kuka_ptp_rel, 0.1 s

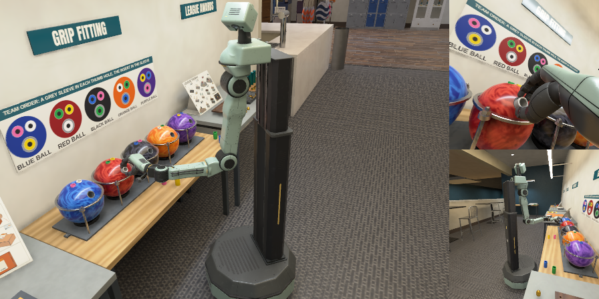R joints -3 3 93 -84 -57 98, 654 -172 192, 59 -53 -61, 19 -64 75, 25, tips 18 31 149, 31 74 150, 8 77 150, -13 51 67. Torso joints 660. Base. Camera 552 1426 1100, -24 -85 -48, -96 29 -4

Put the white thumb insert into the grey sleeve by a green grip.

PTP_REL {A1 0.07, A2 -0.02, A3 -0.03, A4 0.00, A5 0.07, A6 0.03}
GRIP(26.2)
SET_index({index_x 0.2, index_y 1.4, index_z 0.2})
SET_middle({middle_x 0.0, middle_y 1.4, middle_z 0.3})
